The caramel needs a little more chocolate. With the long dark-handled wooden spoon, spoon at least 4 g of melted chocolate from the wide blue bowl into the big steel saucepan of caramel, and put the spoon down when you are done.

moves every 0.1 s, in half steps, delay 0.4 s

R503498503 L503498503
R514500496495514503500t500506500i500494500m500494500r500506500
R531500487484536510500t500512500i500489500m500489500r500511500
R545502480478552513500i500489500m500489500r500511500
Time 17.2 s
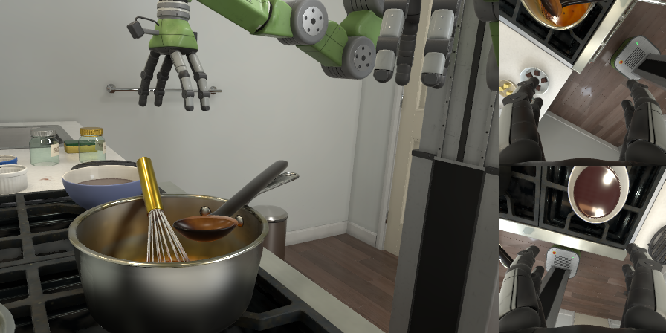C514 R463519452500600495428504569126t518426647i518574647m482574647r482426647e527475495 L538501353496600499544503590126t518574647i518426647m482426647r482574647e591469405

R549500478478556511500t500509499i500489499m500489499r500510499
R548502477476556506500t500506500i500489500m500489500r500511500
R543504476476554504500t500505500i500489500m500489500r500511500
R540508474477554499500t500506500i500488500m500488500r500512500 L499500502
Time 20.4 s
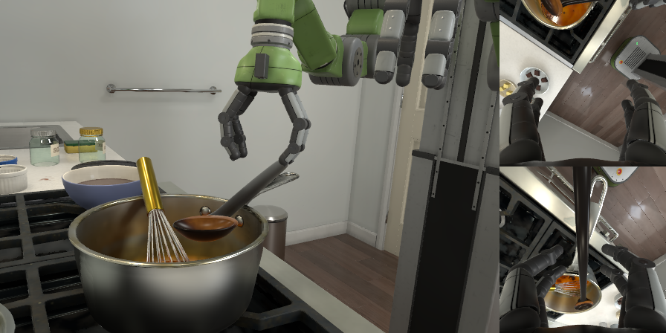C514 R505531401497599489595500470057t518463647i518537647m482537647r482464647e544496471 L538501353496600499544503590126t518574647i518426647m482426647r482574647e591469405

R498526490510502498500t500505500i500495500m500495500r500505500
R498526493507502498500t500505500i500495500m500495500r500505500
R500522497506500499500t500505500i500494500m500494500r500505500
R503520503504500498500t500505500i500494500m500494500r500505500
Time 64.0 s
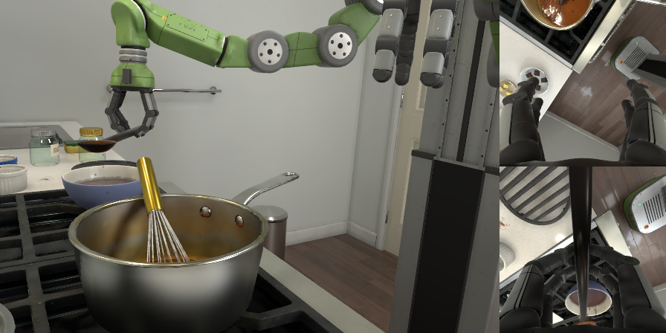C514 R434539487499600493600500496017t518483646i518516646m482516646r482482646e509491509 L538501354496600499544503590126t518574647i518426647m482426647r482574647e591469405

R665462242499500507500
R674496273498498514500
R646520346503498531500
R604522415507500550500
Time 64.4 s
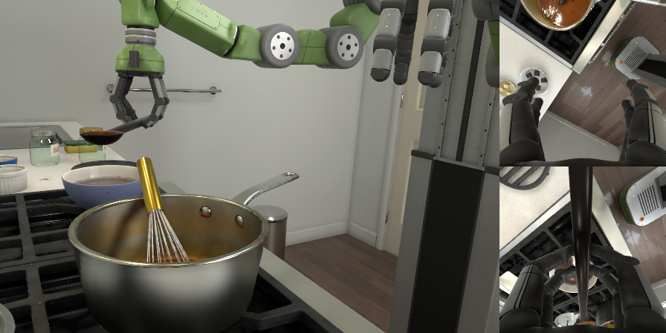C514 R448528458500600495600500496017t518483646i518516646m482516646r482482646e513488497 L538501354496600499544503590126t518574647i518426647m482426647r482574647e591469405

R564522467512500573500
R539516491516498587500
R523512501518496593500
R513508500517494595500
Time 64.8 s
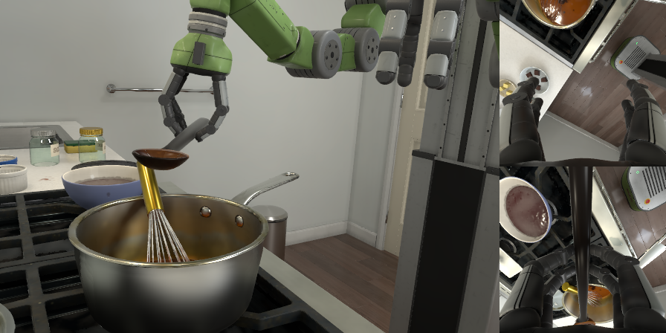C514 R479528417483598498598517497017t518483646i518516646m482516646r482482646e532493476 L539501352496600499544503590126t518574647i518426647m482426647r482574647e591469405

R507504501517492589500
R506500499516490581500
R503498503512492564500
R502502504506494546500
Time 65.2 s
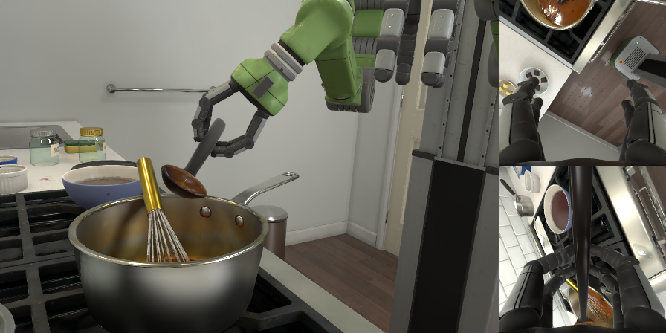C514 R485530415424564507564576504017t518483646i518516646m482516646r482482646e558514479 L538501354496600499544503590126t518574647i518426647m482426647r482574647e591469405

R500502503501496527500
hold
R500498503
hold
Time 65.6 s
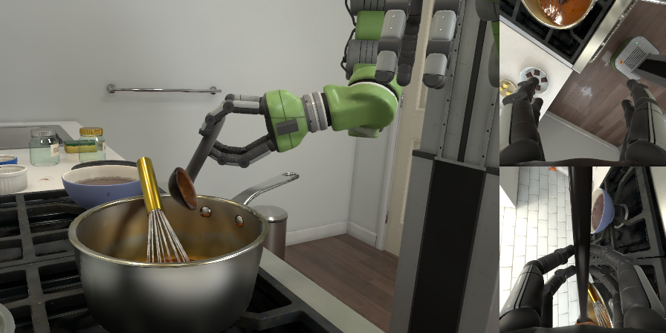C514 R485529414403522506523596513017t518483646i518516646m482516646r482482646e565522485 L538501353496600499544503590126t518574647i518426647m482426647r482574647e591469405

hold
hold
hold
hold
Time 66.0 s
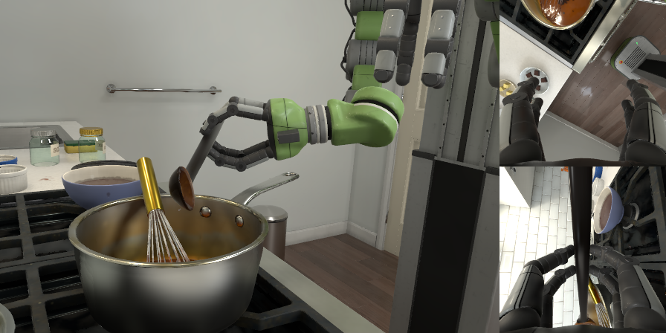C514 R485529414402518505518597514017t518483646i518516646m482516646r482482646e565522486 L538501353496600499544503590126t518574647i518426647m482426647r482574647e591469405

hold
R499498504
hold
hold
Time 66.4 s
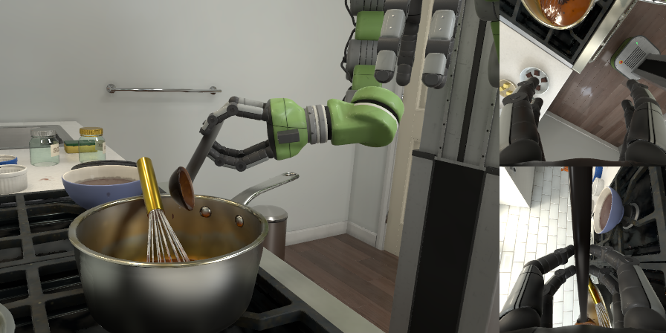C514 R485529414402518505518597514017t518483646i518516646m482516646r482482646e565522486 L538501353496600499544503590126t518574647i518426647m482426647r482574647e591469405

hold
hold
R501496506497502487500
R499496504495504472500
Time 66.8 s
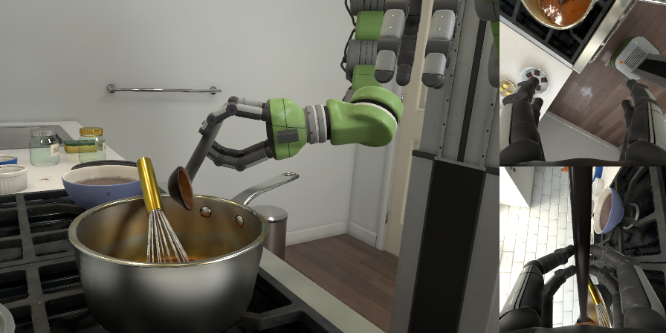C514 R485529414402518505518597514017t518483646i518516646m482516646r482482646e565522486 L538501353496600499544503590126t518574647i518426647m482426647r482574647e591469405

R500494503495504462500
R499494502495504459500
R499492502493506455500
R497492503491506451500
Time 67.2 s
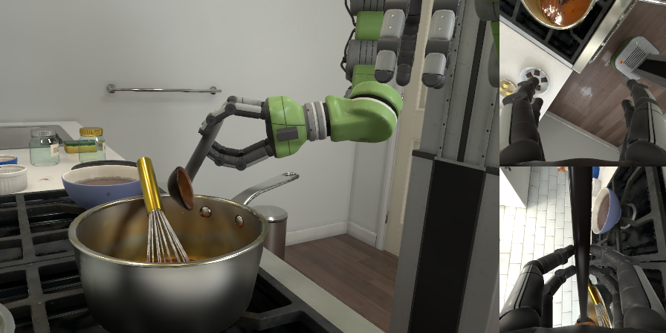C514 R485529414403524506524596513017t518483646i518516646m482516646r482482646e565522486 L538501353496600499544503590126t518574647i518426647m482426647r482574647e591469405

R497492503491504448500
R493490505491504448500
R489488507491504443500
R484484510489504439500
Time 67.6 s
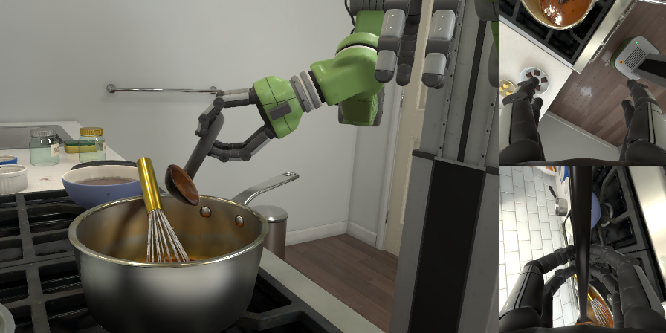C514 R485529414415552508552585508017t518483646i518516646m482516646r482482646e562517481 L538501353496600499544503590126t518574647i518426647m482426647r482574647e591469405

R473478517487504434500
R459478531488504433500
R428478562489502439500
R398482600489502447500
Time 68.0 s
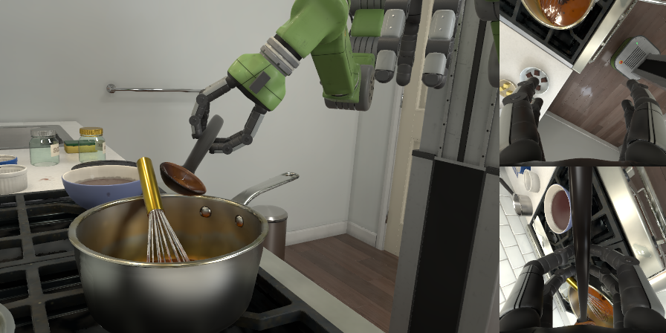C514 R484528414441581506581559501017t518483646i518516646m482516646r482482646e553509476 L538501353496600499544503590126t518574647i518426647m482426647r482574647e591469405

R377492648494502464500
R371502684498502480500
R379520699502500494500
R396532687509500502500
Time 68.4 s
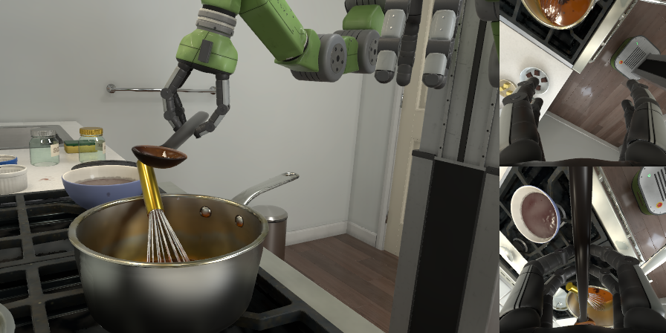C514 R470525426487599499599513496017t518483646i518516646m482516646r482482646e529491478 L538501353496600499544503590126t518574647i518426647m482426647r482574647e591469405

R431536643516500506500
R463528589522500508500
R486516551528500507500
R497508531530498507500
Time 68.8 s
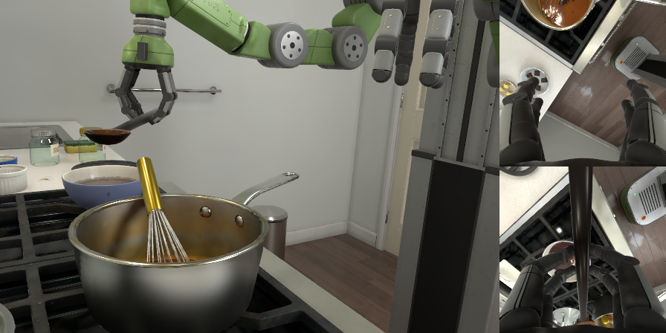C514 R447527459496600499600504496017t518483646i518516646m482516646r482482646e517488491 L538501354496600499544503590126t518574647i518426647m482426647r482574647e591469405

R501502514530498507500i501476489m501475488r501522491
R504502501530498507500i501476489m501475488r501522491
R504500493528496510500i501476489m501475488r501523491
R502498486527496512500i501476489m501475488r501523490
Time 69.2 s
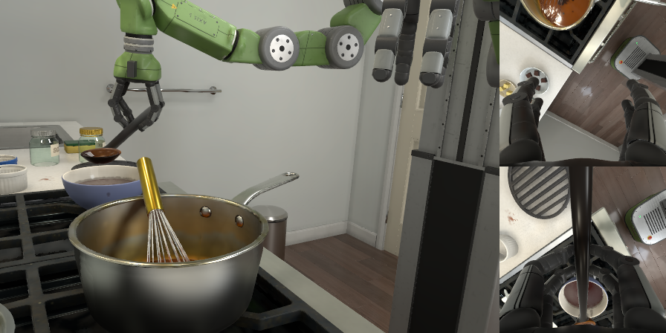C514 R439533478493599514600508497017t518483646i518516646m482516646r482482646e513490498 L538501354496600499544503590126t518574647i518426647m482426647r482574647e591469405

R501498483524496509500
R501498483522496505500
R502500486517498501500
R502500488516500500500
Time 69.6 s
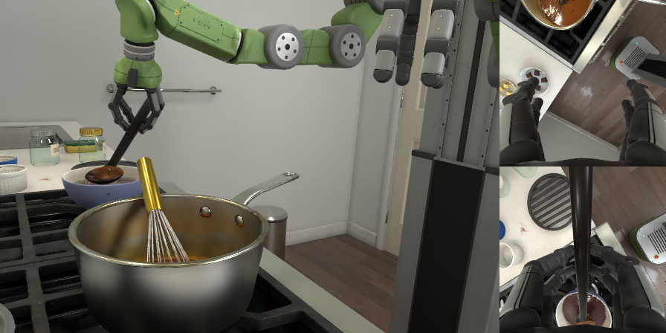C514 R439533478486593534599514501017t518483646i518516646m482516646r482482646e515489494 L538501353496600499544503590126t518574647i518426647m482426647r482574647e591469405

R502500491513500500500
R502500494510500501500
R503498497
hold
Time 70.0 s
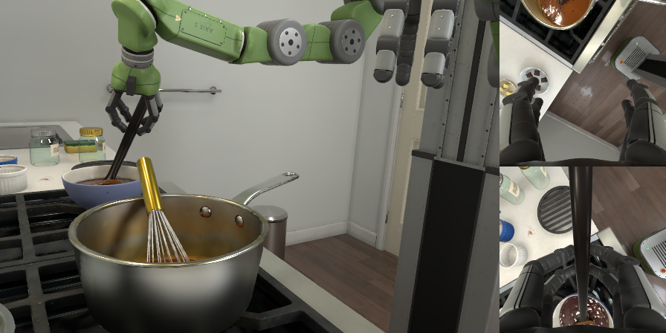C514 R438533475483587547599516505017t518483646i518516646m482516646r482482646e515487487 L538501353496600499544503590126t518574647i518426647m482426647r482574647e591469405

hold
hold
hold
hold
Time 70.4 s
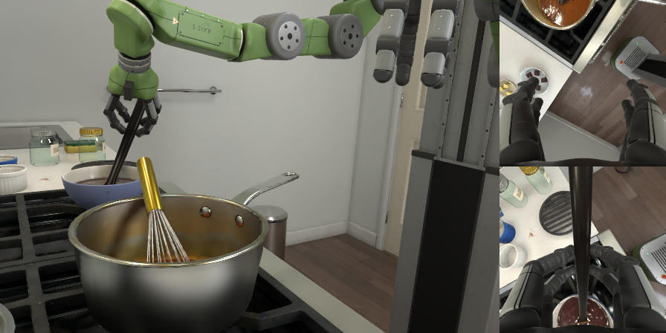C514 R438533474483584552599516506017t518483646i518516646m482516646r482482646e514484484 L538501353496600499544503590126t518574647i518426647m482426647r482574647e591469405

hold
R504498501
hold
hold
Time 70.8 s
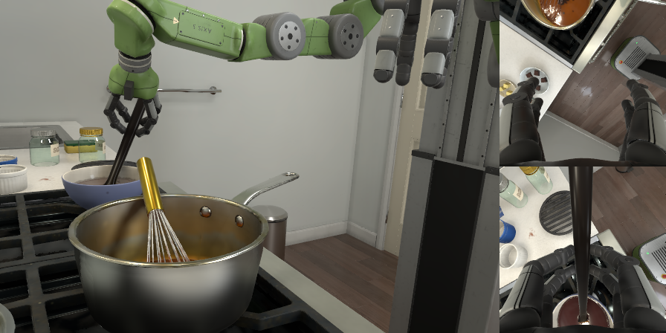C514 R438533474483584552599516506017t518483646i518516646m482516646r482482646e514484484 L538501353496600499544503590126t518574647i518426647m482426647r482574647e591469405

hold
hold
R504504501494500498500
R503508500490502497500
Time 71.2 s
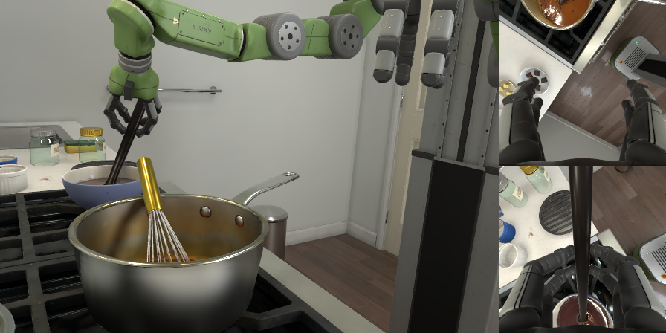C514 R439533473483584552599516506017t518483646i518516646m482516646r482482646e514484484 L538501353496600499544503590126t518574647i518426647m482426647r482574647e591469405

R503512503484504497500
R504512508480504496500
R504516517474504494500
R503518521471504494500
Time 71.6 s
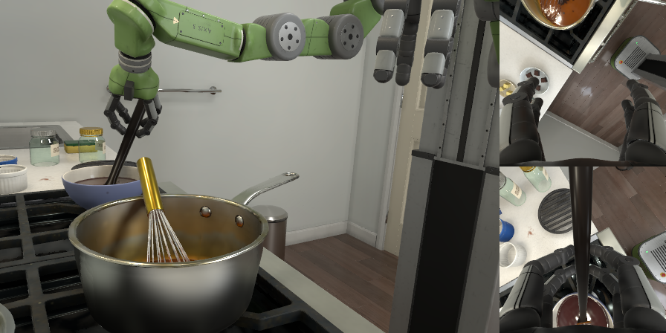C514 R439534473484585550599515506017t518483646i518516646m482516646r482482646e514485484 L538501353496600499544503590126t518574647i518426647m482426647r482574647e591469405

R505522525467502493500
R505524525461502494500
R505526522457502493500
R505526519457502493500
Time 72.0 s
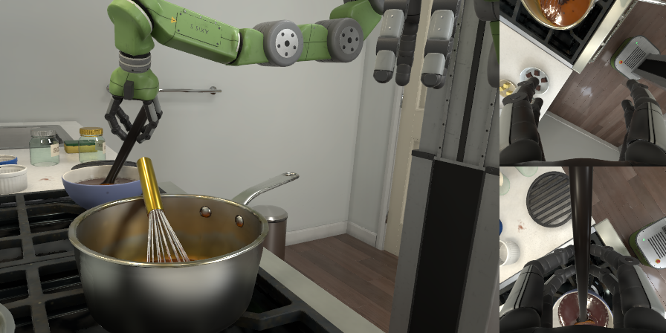C514 R439538475489593534599512500017t518483646i518516646m482516646r482482646e514489490 L538501353496600499544503590126t518574647i518426647m482426647r482574647e591469405

R500514516467502493500
R496500517480502493500
R491488521487500494500
R487484525491500495500
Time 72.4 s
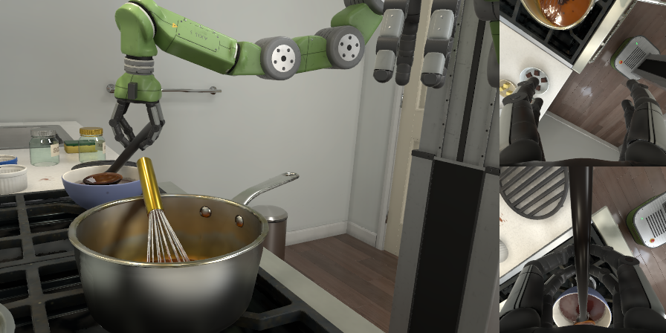C514 R440543478494599510600506497017t518483646i518516646m482516646r482482646e514495499 L538501353496600499544503590126t518574647i518426647m482426647r482574647e591469405

R485482527494500498500
R488484524496500499500
R493486518
R497488513
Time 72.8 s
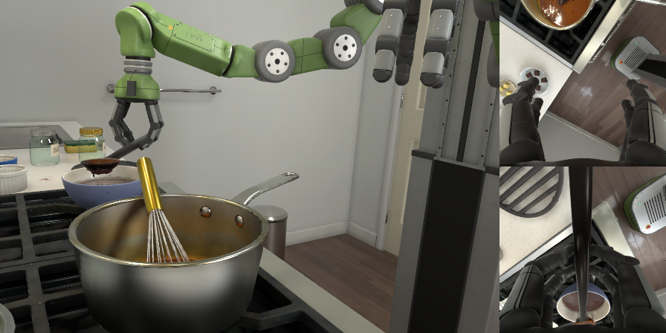C514 R438544481499600495600501495017t518483646i518516646m482516646r482482646e512497505 L538501353496600499544503590126t518574647i518426647m482426647r482574647e591469405

R499488507
R501490506
R501490506
R501492506
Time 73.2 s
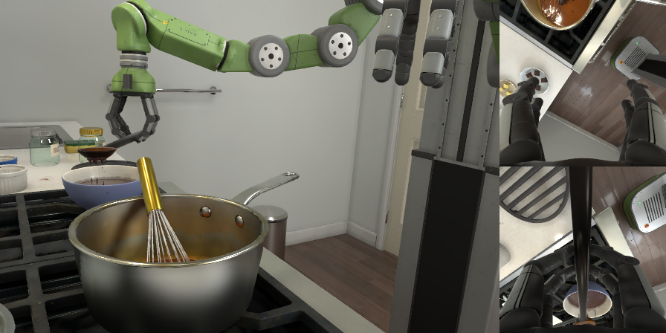C514 R435541485500600493600500495017t518483646i518516646m482516646r482482646e510494508 L538501354496600499544503590126t518574647i518426647m482426647r482574647e591469405

R501492506
R503492505
R503494505
R508492494
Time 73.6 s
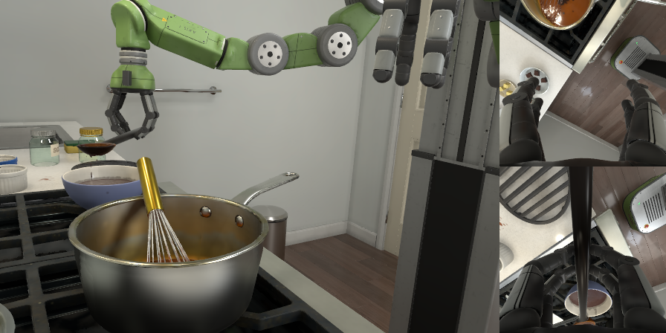C514 R435539486500600493600500495017t518483646i518516646m482516646r482482646e509493508 L538501353496600499544503590126t518574647i518426647m482426647r482574647e591469405

R528472445503500500500
R556446380
R597430302503500500500
R635430251502498501500
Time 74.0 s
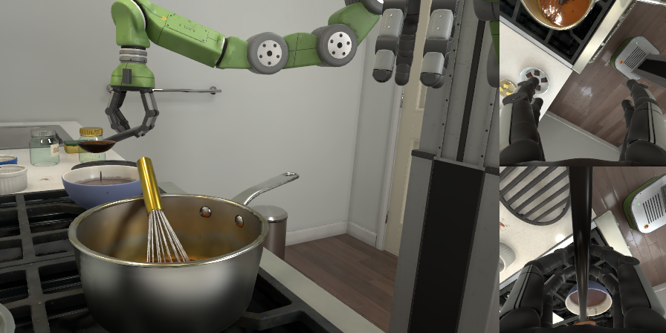C514 R434539487500600493600500495017t518483646i518516646m482516646r482482646e509492509 L538501354496600499544503590126t518574647i518426647m482426647r482574647e591469405

R665460242501498506500
R674494273497498513500e592518392
R647520342503500531500t499515494i501476489m501475488r501523490
R604522412509500552500i501476489m501475488r501523490
